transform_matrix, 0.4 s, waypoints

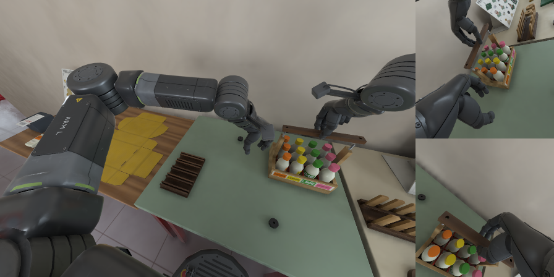R 544 -188 214, 1 -6 -100, 100 2 1, 19, tips 15 29 124, 23 63 126, 6 63 125, -10 43 56, -22 42 51. L 440 -1 173, 0 1 -100, -72 70 0, 41, tips 15 -19 124, 24 -74 125, 7 -75 125, -10 -40 66, -21 -39 60. Base. Camera 102 29 513, 67 27 -69, 35 -94 -2
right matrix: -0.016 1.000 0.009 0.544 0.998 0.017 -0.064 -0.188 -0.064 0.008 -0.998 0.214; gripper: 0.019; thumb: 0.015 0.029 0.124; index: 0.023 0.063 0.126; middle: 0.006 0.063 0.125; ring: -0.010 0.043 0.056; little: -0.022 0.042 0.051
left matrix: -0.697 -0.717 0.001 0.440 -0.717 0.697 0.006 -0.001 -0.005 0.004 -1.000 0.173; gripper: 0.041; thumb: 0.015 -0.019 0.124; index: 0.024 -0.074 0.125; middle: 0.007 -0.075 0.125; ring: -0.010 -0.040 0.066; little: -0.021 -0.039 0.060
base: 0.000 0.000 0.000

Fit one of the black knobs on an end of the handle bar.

right matrix: -0.025 1.000 0.008 0.543 0.998 0.026 -0.064 -0.188 -0.064 0.007 -0.998 0.210; gripper: 0.005; thumb: 0.016 0.041 0.121; index: 0.023 0.057 0.124; middle: 0.006 0.057 0.123
left matrix: -0.697 -0.717 0.000 0.400 -0.717 0.697 0.006 -0.030 -0.005 0.004 -1.000 0.163; index: 0.024 -0.075 0.125; little: -0.022 -0.039 0.060
